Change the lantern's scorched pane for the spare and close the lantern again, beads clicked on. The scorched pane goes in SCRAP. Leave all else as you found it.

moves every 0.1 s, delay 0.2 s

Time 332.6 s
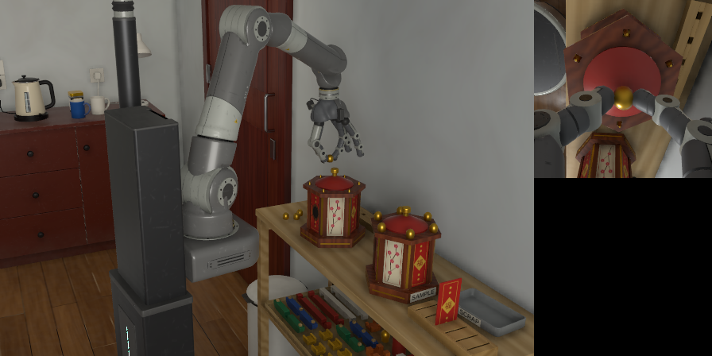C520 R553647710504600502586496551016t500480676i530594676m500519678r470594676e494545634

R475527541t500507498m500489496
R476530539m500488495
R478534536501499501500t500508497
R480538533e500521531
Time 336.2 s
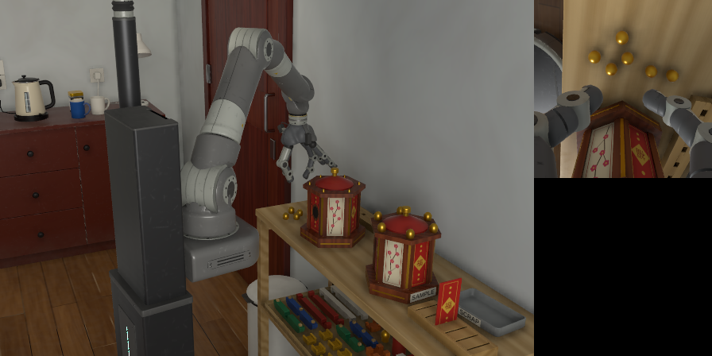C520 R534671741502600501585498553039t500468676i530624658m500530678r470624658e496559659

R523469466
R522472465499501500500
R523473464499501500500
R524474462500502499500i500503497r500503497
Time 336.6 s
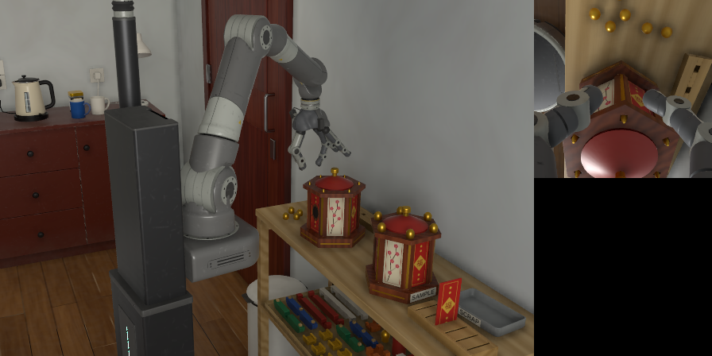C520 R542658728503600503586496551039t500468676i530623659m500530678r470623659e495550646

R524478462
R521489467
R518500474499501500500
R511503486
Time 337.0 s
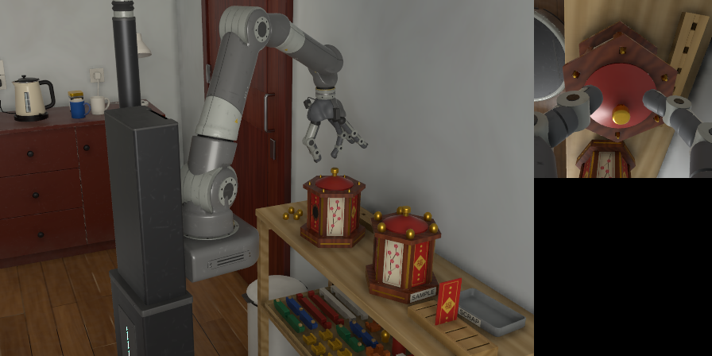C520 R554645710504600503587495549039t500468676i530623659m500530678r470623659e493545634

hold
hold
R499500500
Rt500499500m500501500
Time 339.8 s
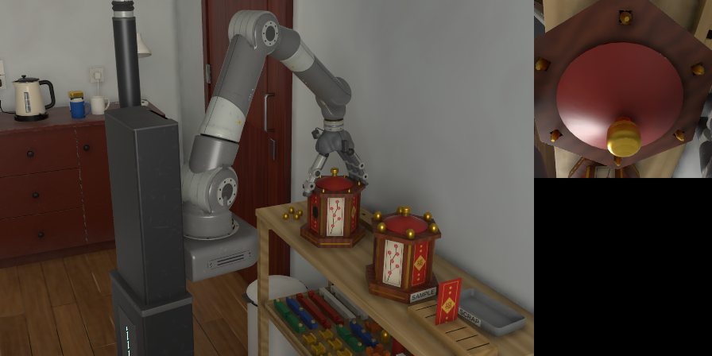C520 R559668703505600503587494549152t500402673i530590678m500591678r470590678e499548638

Ri500481505r500481505
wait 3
R500499500
R500496500
R500492500
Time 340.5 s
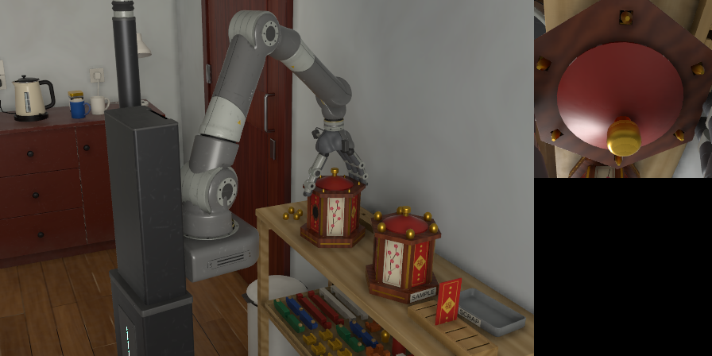C520 R559668703505600502587495548152t500403674i530590677m500590678r470590677e499548638

R500487499
R500483500
R500480500
R500486500
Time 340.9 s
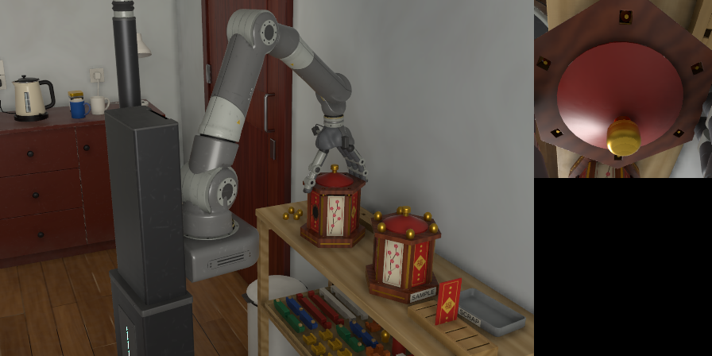C520 R559664703505600503587494549152t500403674i530590677m500590678r470590677e498547637

R500494500
hold
hold
R499494482500501500500
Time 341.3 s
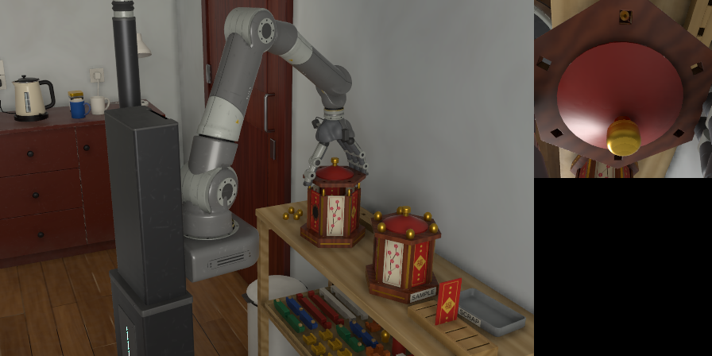C520 R559659703505600503587494549152t500403674i530590677m500590678r470590677e497546635

R498489464
R497487452500501500500
R496489449500502500500
R496492449
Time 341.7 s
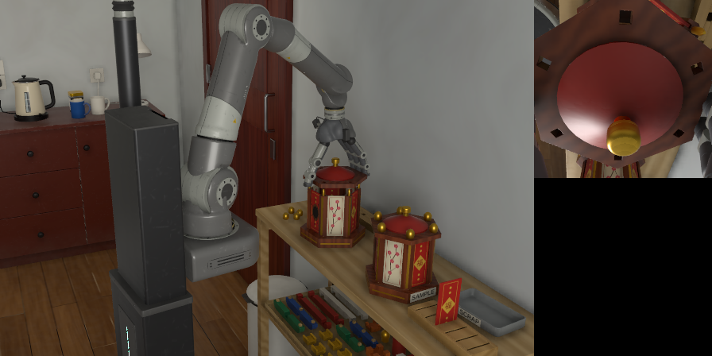C520 R558657692505600503588494548152t500403674i530590677m500590678r470590677e494543630

R497497449499502501500
R497511453499502501500
R498526459499502501500i500483505m500486505r500483505
R498537468
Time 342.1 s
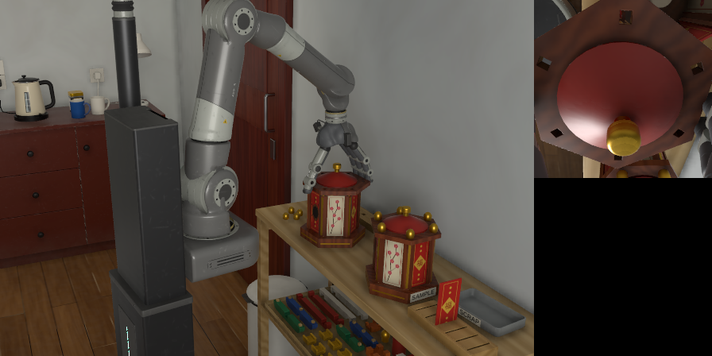C520 R557654672505600503589494546152t500403674i530590677m500590678r470590677e486538616

R498544476499502500500
R499549483
R500550489500502500500
R500550493
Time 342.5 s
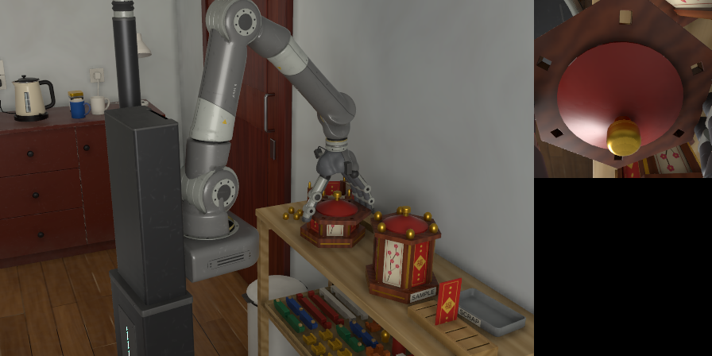C520 R556673657505600502590495543152t500403674i530590677m500590678r470590677e488539615

R499550495500501500500
R499547497500502499500
R500541499
R500528500
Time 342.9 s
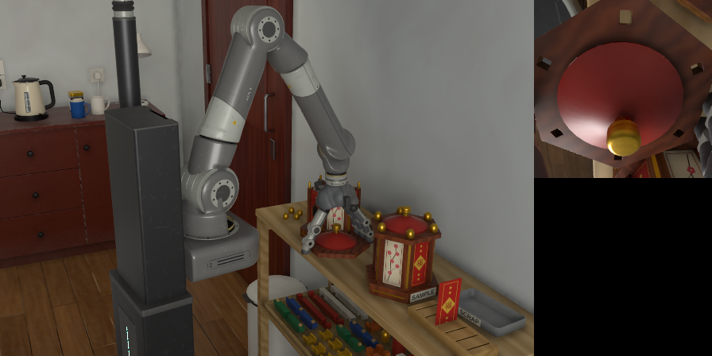C520 R556696654504600502591496541152t500403674i530590677m500590678r470590677e501544625

R500515500
R499507499
R499504500
hold
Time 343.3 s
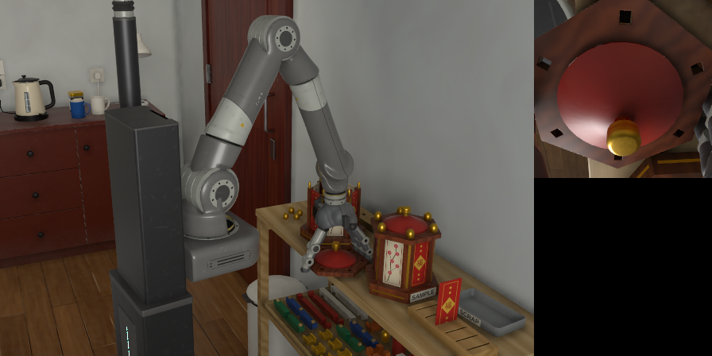C520 R556707653505600502591495540152t500403674i530590677m500590678r470590677e511550632

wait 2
Rt500515506i500492503m500493502r500492503
R500499500t500499500i500500501m500499500r500500501
Rt500499499i500501500m500501499r500501500
Rt500498498i500502500m500502499r500502500
Rt500497498i500503499m500504498r500503499
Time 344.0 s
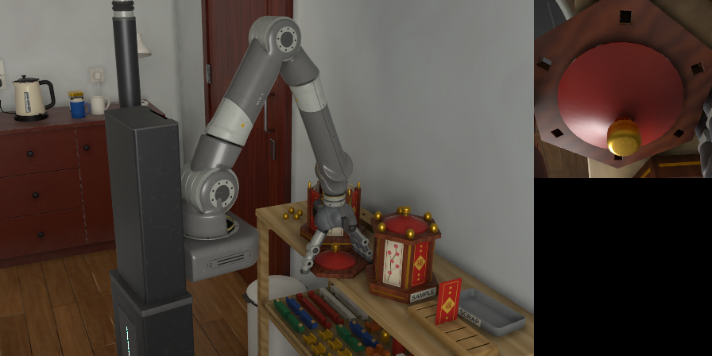C520 R555708653505600502591494540152t500402673i530591677m500591677r470591677e511550632

R500499500t500493496i500509495m500508496r500509495
R500494500t500491494i500511492m500511493r500511492
R500488500t500495497i500509494r500509494
R500477500t500498498
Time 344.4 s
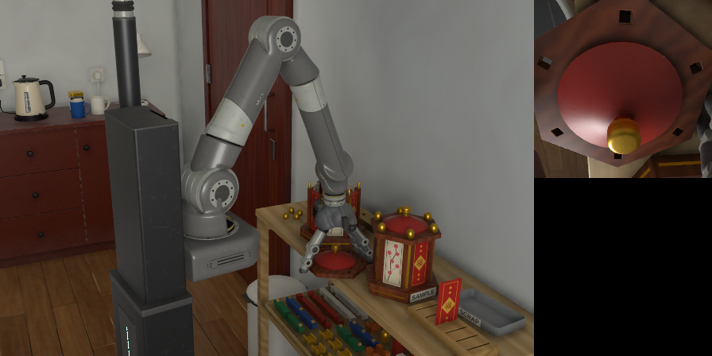C520 R556707653505600502591494540152t500399671i530595676m500595675r470595676e511550632

R500470500m500502499
R500479499
hold
hold
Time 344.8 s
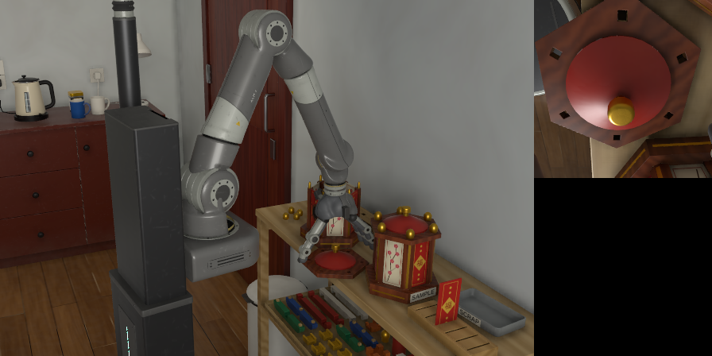C520 R556700654505600502591494540152t500394668i530603670m500603670r470603670e504546628

hold
hold
Rt500502501i500503498m500498501r500503498
Rt500506504i500511494m500494504r500511494
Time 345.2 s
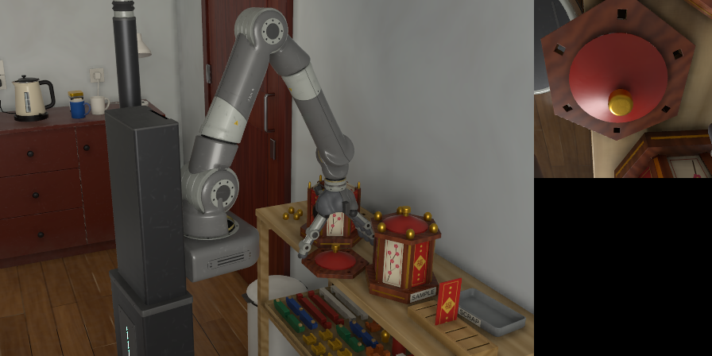C520 R556696653505600502591494540152t500394667i530604670m500604670r470604670e503545627

Rt500510507i500512493m500490507r500512493
Rt500511508i500514492m500489507r500514492
Rt500509505
Rt500506503i500507495r500507495
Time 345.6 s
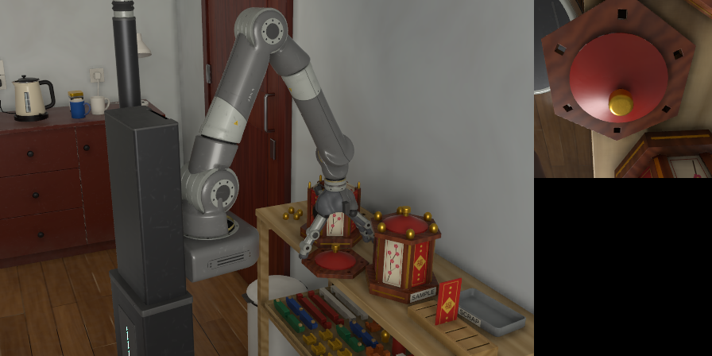C520 R556696653505600502591494540152t500399671i530612665m500599673r470612665e503545627

Ri500504497r500504497
hold
R500498500t500504500m500495500
R500488500t500512500m500488500
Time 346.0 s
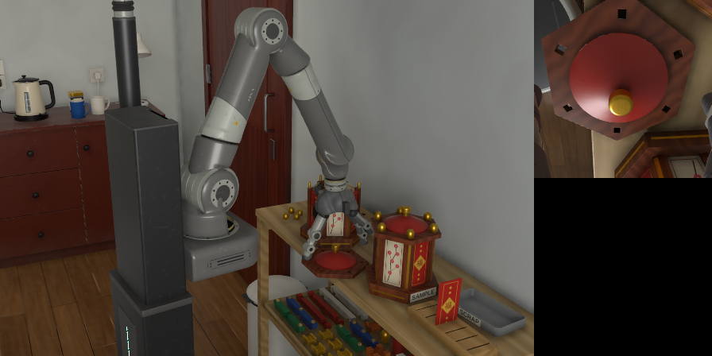C520 R556696653505600502591494540152t500407676i530623658m500591678r470623658e503545627

R500478500m500489500
R500471500t500510499m500489499
R500469501t500508499m500489499
R500469501t500507500m500489500
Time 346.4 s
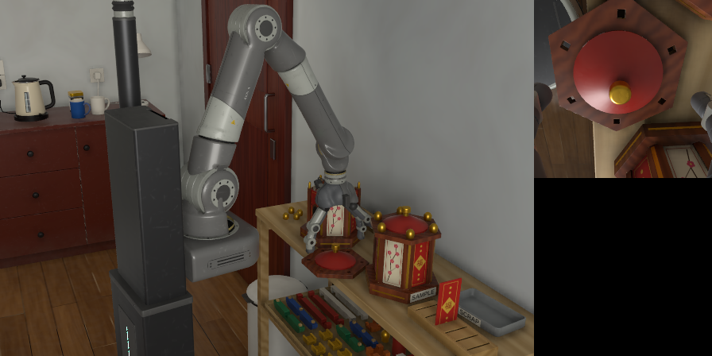C520 R555690653505600502591494540137t500418676i530623659m500579679r470623659e499543624

R500469501t500507500m500488500
R499469502500500499500t500507500m500487500
R499469503501499497500t500507500m500488500
R498469504502498496500t500508500m500488500
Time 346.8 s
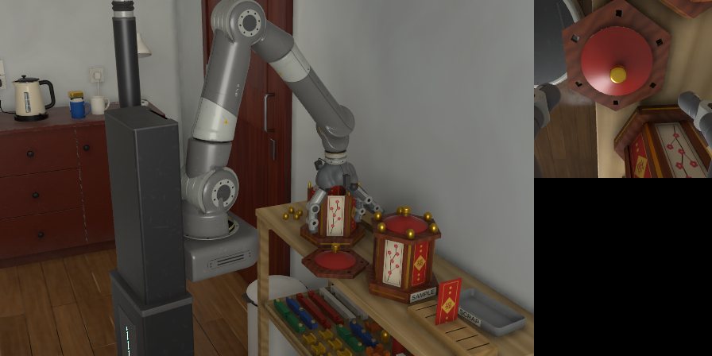C520 R555676654506600502591494540114t500427676i530623659m500564678r470623659e490539617

R498469505502497496500t500508499m500488500
R498469506502497496500t500509499m500488500
R497470508502498495500t500510500m500488500
R496471511503498495500t500510500m500488500
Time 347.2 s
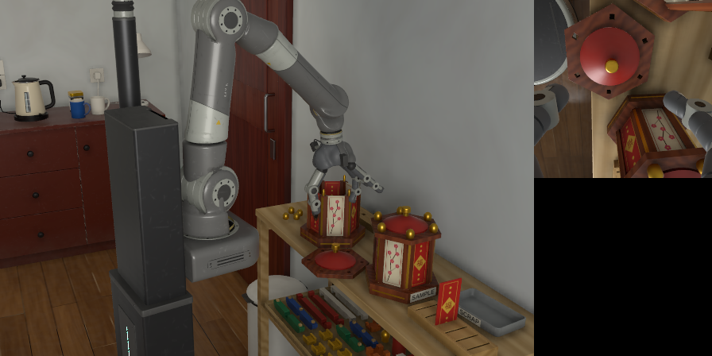C520 R555663655511599505590488542094t500434676i530623659m500551678r470623659e480537608

R495474514503498495500t500510500m500488500
R494479519502498495500t500510500m500488500
R493486524502498495500t500512500m500495500
R492496528502497496500t500512500m500495500
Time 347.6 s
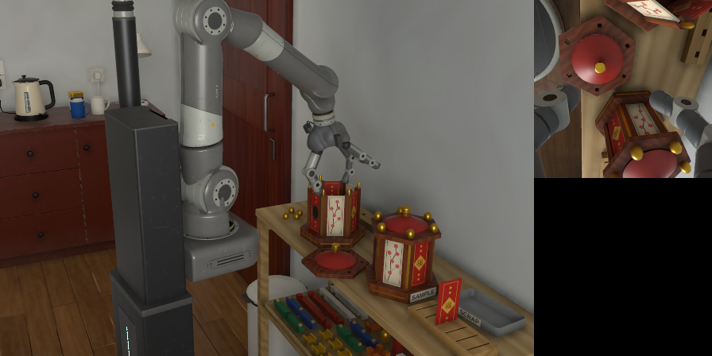C520 R553650660519598510587479545069t500445676i530623659m500537678r470623659e471536600

R492505528502498497500t500512500m500496500
R492511528502499498500t500512500
R492515527t500512500m500498500
R492516526t500502499m500495499
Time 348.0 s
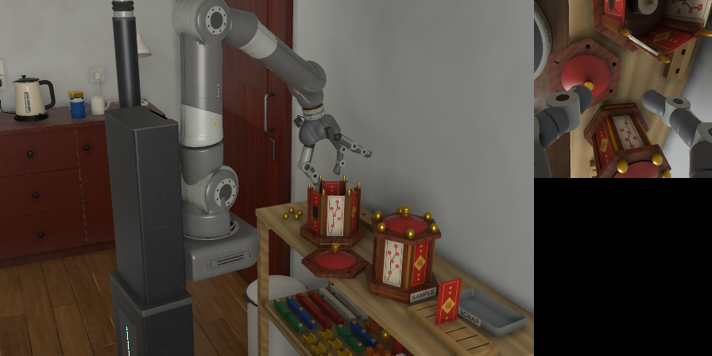C520 R550648672525596513584472547048t500458676i530623659m500529678r470623659e471536601

R492516526t500509497i500499501m500484495r500499501
R492515526t500502500i500502498m500498500r500502498
R493515525t500509498i500499500m500491497r500499500
R494513521t500501501i500502498m500509502r500502498
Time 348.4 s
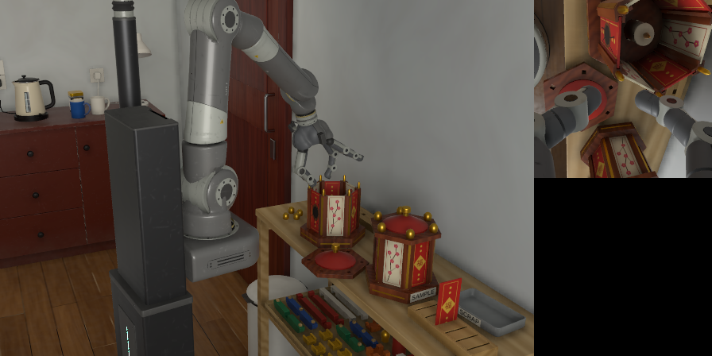C520 R546656685525596514584471547027t500468675i530623659m500519676r470622659e476537609

R495509516i500504496m500508502r500504496
R497504508i500505496r500505496
R499501502i500505496r500505496
R500500500
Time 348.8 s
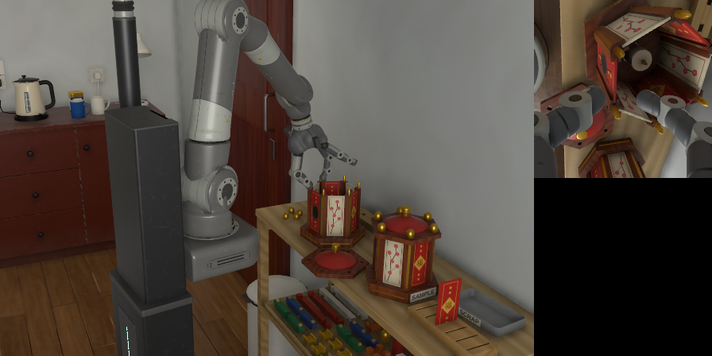C520 R543661694525596514584471547031t500471675i530621660m500525677r470621660e481538616

Ri500501499r500501499
R500502500t500503500m500496500
R500512500t500504500m500495500
R500523500500501500500m500495500
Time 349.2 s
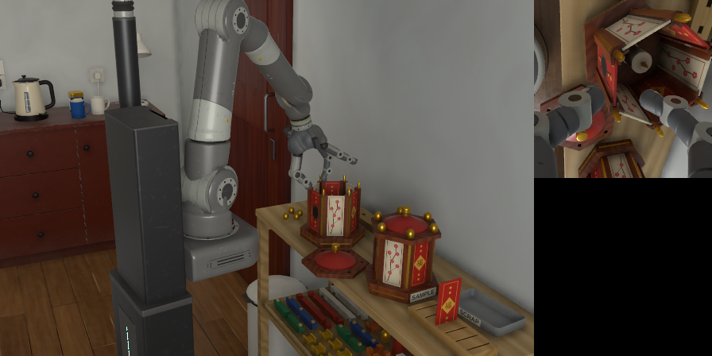C520 R543661694525596514583471547034t500470675i530623658m500527678r470623658e481538617

R500526500t500504500m500495500
R500522499t500504501m500495500
R500514499m500495500
R500507499t500504500m500495500
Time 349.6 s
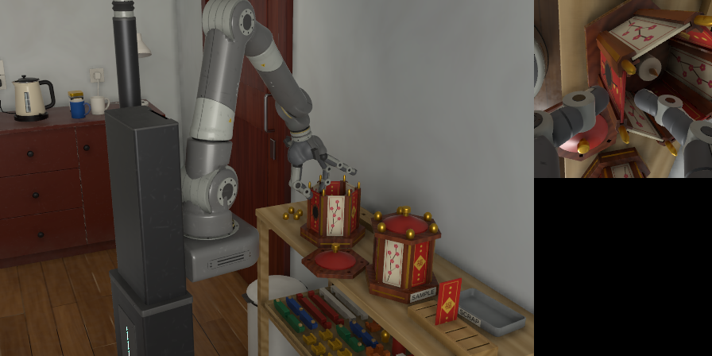C520 R543670694525596514584471546023t500475675i530623659m500521678r470623659e485539621

R500503500t500505500m500495500
Rt500505500m500495500
Rt500505500m500495500
Rt500505500m500495500
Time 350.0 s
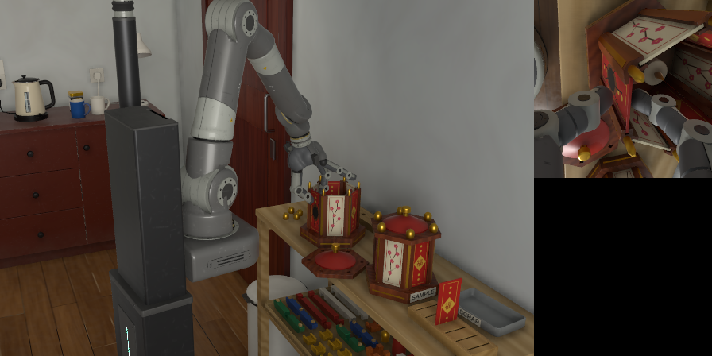C520 R543673694525596514584471546013t500479676i530623659m500515678r470623659e486540624

Rt500505500m500495500
R500499500t500505500m500495500
R500494500t500505500
R500488500t500502499m500496498
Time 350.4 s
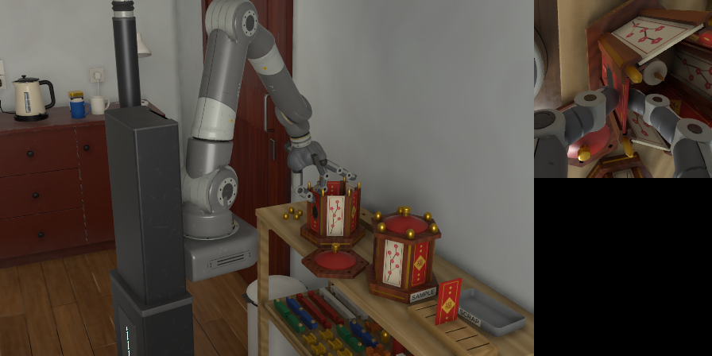C520 R543673694525596514584471546002t500484676i530623659m500510678r470623659e486540624

R501479500498500503500t500504498i500499501m500492496r500499500
R502470500496500507500t500507497i500495504m500488494r500495504
R502463501494500510500t500507497i500491507r500492507
R502458502494500511500t500508497i500492507m500488495r500493505
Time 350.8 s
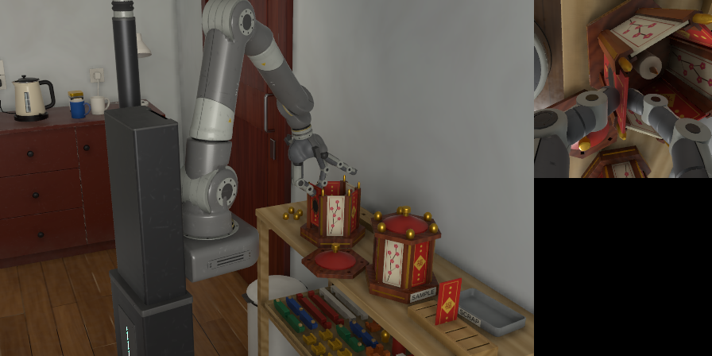C520 R543668694524596513584473546000t500485676i530623659m500509678r470622659e485539621

R501457502496500508500i500492506r500495504
R500458500i500492506r500495503
R499461500i500495504r500494504
R500464500
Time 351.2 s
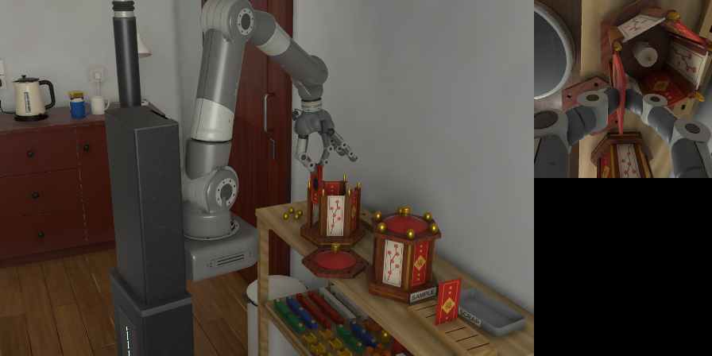C520 R544648694510599506587488548000t500486676i530611668m500508678r470611668e484539618

R505463496499505501500r500495503
R511460489499510502500
R519464479499512502500
R526471470499512502500i500501499r500497501
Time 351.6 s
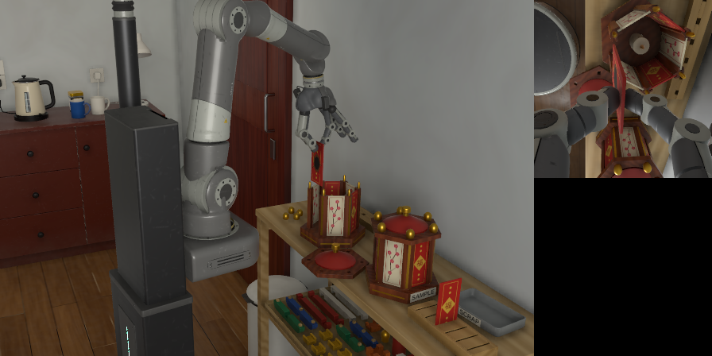C520 R545631693510599505589489543000t500486676i530607671m500508678r470605672e481538614

R531481464499512502500
R533488461499513502500r500497502
R534493461499513502500m500489495r500495502
R535497461499513502500
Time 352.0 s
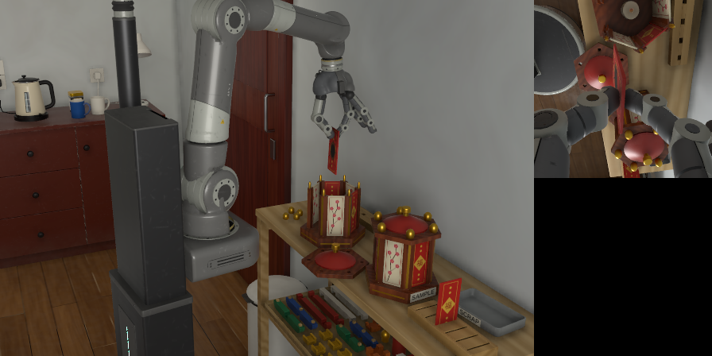C520 R555620681508600503596492528000t500486676i530604673m500508678r470601673e480537611

R534500460499512502500r500498501
R534501460499512501500r500497501
R534501460500513501500
R534501460500513502500
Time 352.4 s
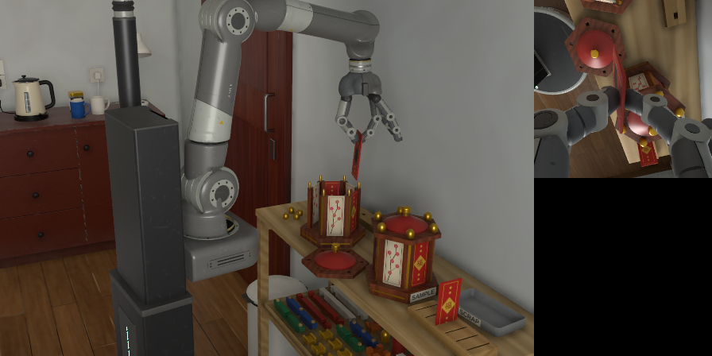C520 R570618664505600501599495509000t500486676i530603674m500508678r470597675e484538611

R534502460500512502500
R535502460500512501500
R534501460500513501500
R534501460500513502500
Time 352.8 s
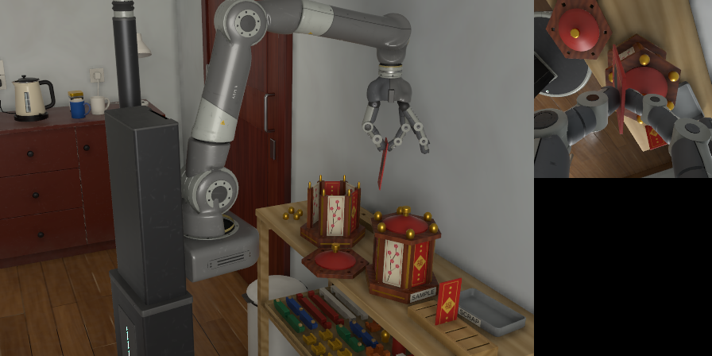C520 R587619643501600500599499487000t500486676i530603674m500508678r470594676e492539612

R534502460500512502500
R535502460500512501500e530512505
R534502460500513501500
R533503461500513501500
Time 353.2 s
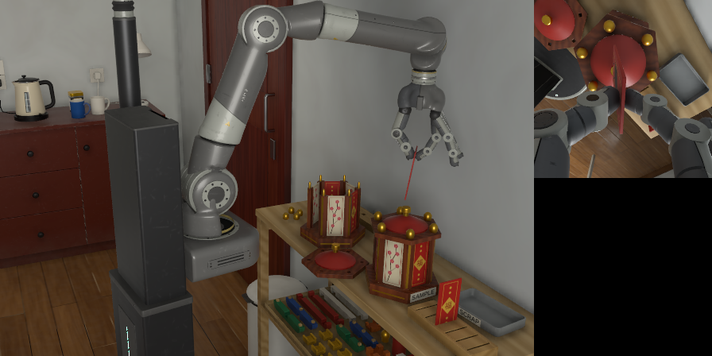C520 R602620625498600501595502468000t500486676i530603674m500508678r470594676e504543613

R534507460501512501500
R533512460501512501500
R531520463501513501500
R528527467501513501500
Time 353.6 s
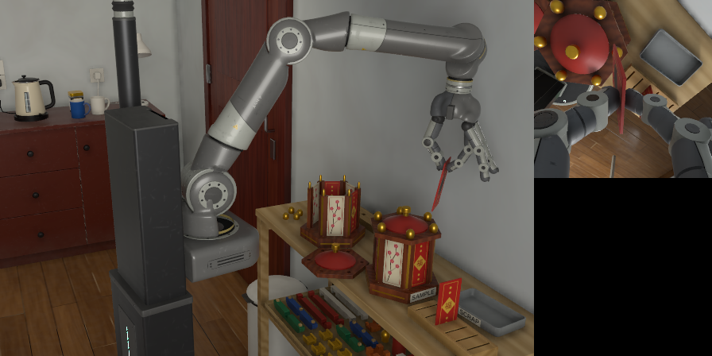C520 R617622608496600502587505451000t500486676i530603674m500508678r470594676e519550613

R525535471501512501500
R521540475501512500500
R517545480501513500500
R512548485501513500500
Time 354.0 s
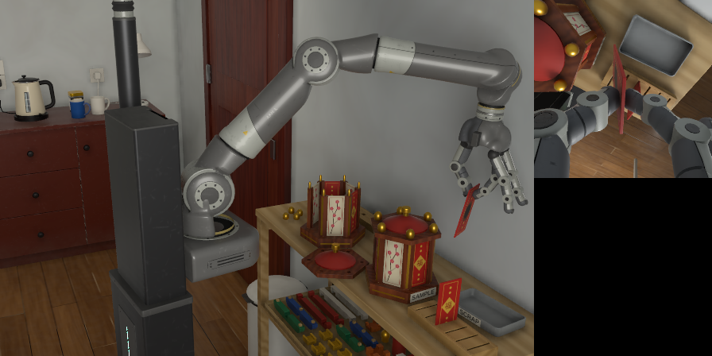C520 R629635594494600505575508435000t500486676i530603674m500508678r470594676e535561609

R509550490501513500500
R506551494501512500500
R503548497501511500500
R501541498501510500500
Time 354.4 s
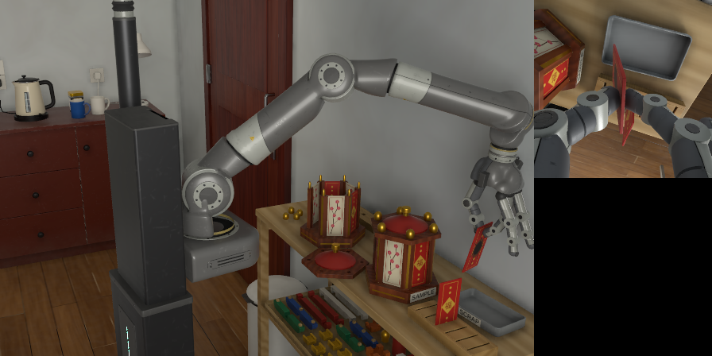C520 R634654587493599508563510423000t500486676i530603674m500508678r470594676e544570606

R500524499501506500500
hold
hold
hold
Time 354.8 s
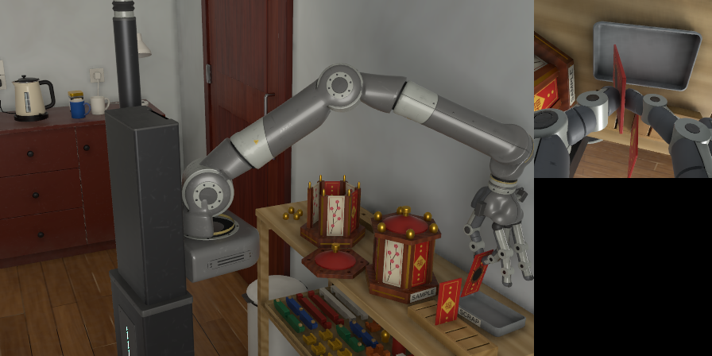C520 R635672586493599511551513415000t500486676i530603674m500508678r470594676e549576606

R500500501
hold
R498503507500501500500
R495509518500503500500
R494516520500503500500
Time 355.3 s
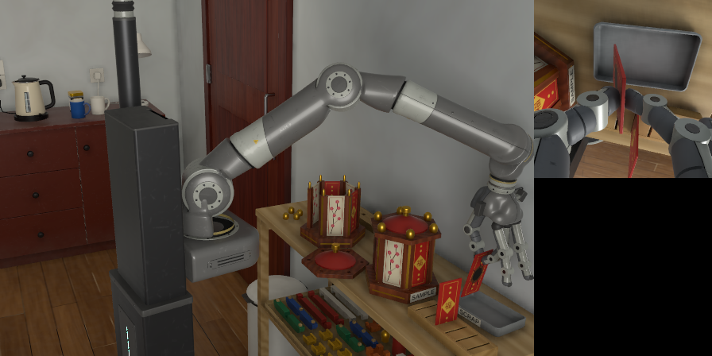C520 R635671586494599511551512415000t500486676i530603674m500508678r470594676e548575606

R496521512500502500500
R499518503
R500509501t500508496m500490496
hold
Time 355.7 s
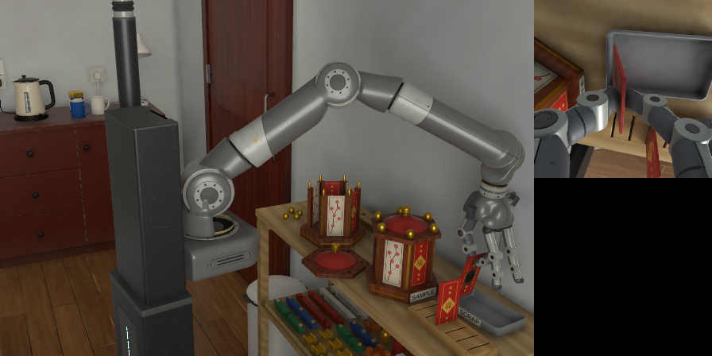C520 R633678593494599511548512413000t500486676i530603674m500508678r470594676e548575610

hold
hold
R500501499t500504498i500503498m500495498
R500501499t500500501i500501500m500499500
